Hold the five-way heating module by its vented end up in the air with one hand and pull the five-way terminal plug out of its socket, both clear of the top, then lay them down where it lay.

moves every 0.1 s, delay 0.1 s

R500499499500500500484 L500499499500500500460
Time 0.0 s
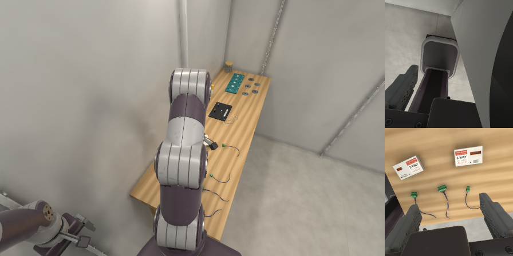C546 R504676369500600499542501591094e500559334 L414665279500600499542501591094e433553239

R499499500500502500500 L501500500501501500460
R498500501500504500500 L503501502502502501460
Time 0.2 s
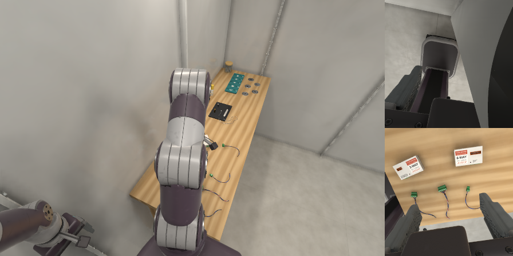C546 R504676370500600499544501590078e499559334 L414665279500600499543500590054e433553239

R495501503500509500500 L506502506503504502484
R492502507500516500500 L510503511505507502500
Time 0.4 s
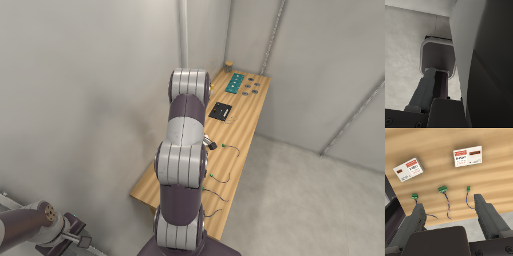C546 R503677371500600499549501587078e499560335 L415666281499600502545499589038e434554240

R489503510501521500500 L513504516508510503500
R487503512501524500500 L515505518509511504500
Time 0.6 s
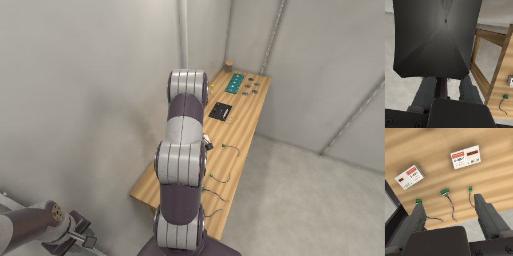C546 R501678373500600499563501578078e497561336 L418667285497600507552495585038e436554240

R486503512500526501500 L516505519510512504500
R485504512500526501500 L516505520510512504500
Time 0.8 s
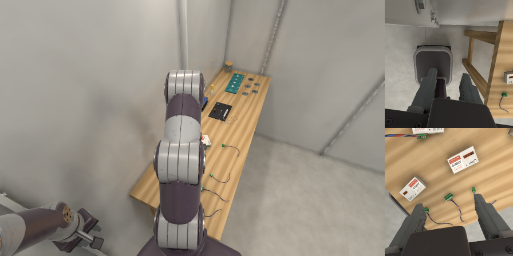C546 R498679376500600499577501564078e496563338 L421668289495599515560491580038e438554242

R485504512501526500500 L517505520510512504500
R486503512501526500500 L517506521511512504500
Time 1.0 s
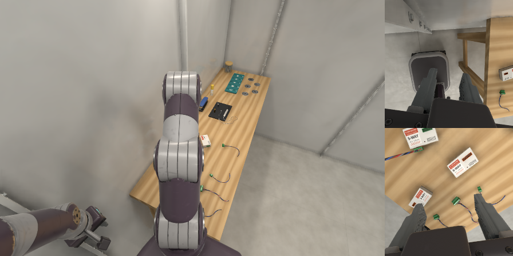C546 R493680380500600499590500543078e493565340 L426670295493597524569487571038e440555243

R486504512501526501500 L517506521511512504500
R486504512501526501500 L518506520511511504500
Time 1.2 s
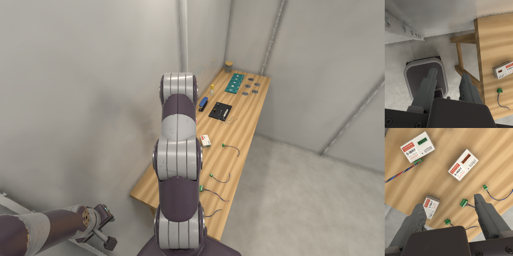C546 R491681382500600499596500528078e492567341 L429671299493595530574485566038e442557245

R486503512500526501500 L519505521511511504500
R486503512500526500500 L520505522511511504500
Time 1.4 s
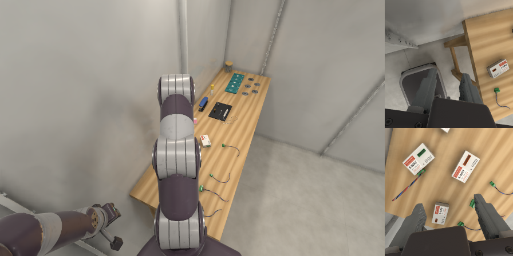C546 R487682386500600499600500503078e490569343 L433673305492591540581482556038e444559247

R485504513501526500500 L520504523511511505500
R485504512501526501500 L520505522511511505500
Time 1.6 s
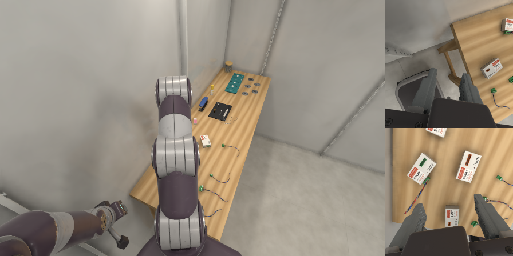C546 R485683388500600499599500488078e488571345 L437674309493588546585481550038e446561249

R486503512500526501500 L519505522512511504500
R486503512501526500500 L520505522512511504500
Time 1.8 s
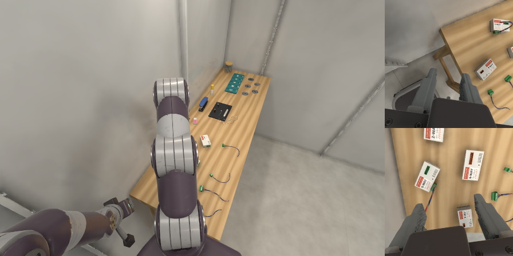C546 R481684391500600499595500468078e486573346 L441675314494584554589480541038e448564251

R486504512501526500500 L521505522512510505500
R486504513501526501500 L520505522512510505500
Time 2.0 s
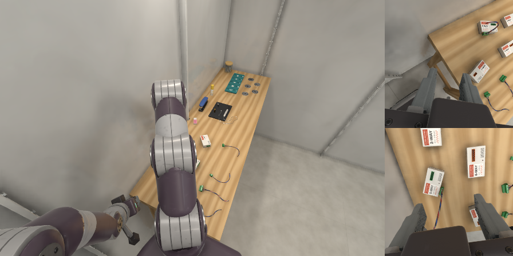C546 R478685394500600500586499450078e484576348 L445677319495579561593481532038e450568254

R487503512500524501500 L519504521512509504500
R488502510500521500500 L518504518511508504500
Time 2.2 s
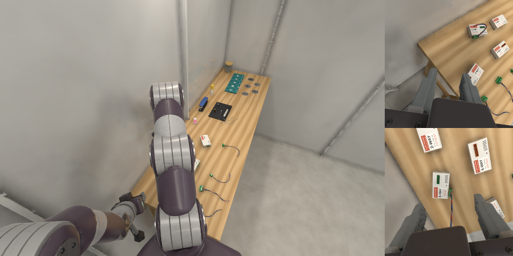C546 R475686398500600499573499431078e482578349 L450678325498572570596482522038e452572256

R491502507501516500500 L514502514508506503500
R495500504501510501500 L508501508506504502500
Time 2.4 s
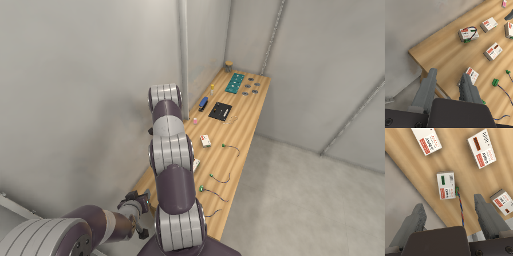C546 R473687399500600500566499425078e481580350 L452679328499569573597483518038e453575258

R498499500501505501500 L504500503
R500499499501502500500 L502500500501501500500
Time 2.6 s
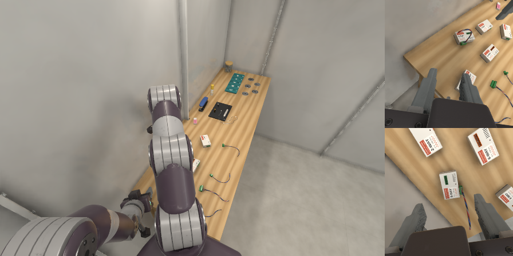C546 R473687399500600500562500422078e481580350 L453679329499567574597483516038e454576258

L501499499
hold
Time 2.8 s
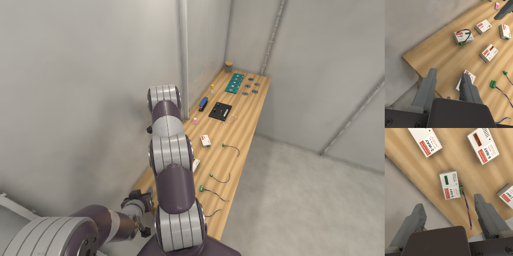C546 R473687400500600500562500422078e481581350 L454679329500567575597483516038e454576259

hold
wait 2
R501497498 L501498497
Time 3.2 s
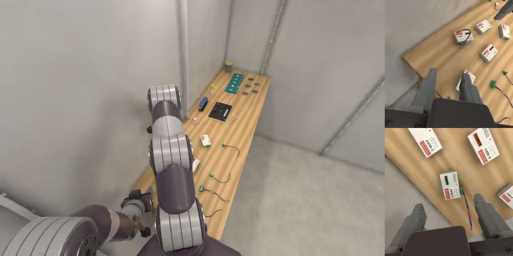C546 R473687400500600500562500422078e481581350 L454679329500567575597483516038e454576259

hold
L500499498
